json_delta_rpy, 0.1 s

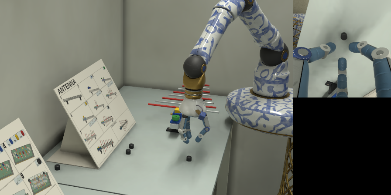R 304 439 86, 0 -1 -100, 100 0 0, 28, tips 0 -22 146, 19 11 146, -19 11 147. Base. Camera 80 1830 713, 25 -91 -33, -96 -27 2

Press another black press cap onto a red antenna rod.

{"arm": {"position": {"x": 2.1, "y": 2.1, "z": -13.1}}}
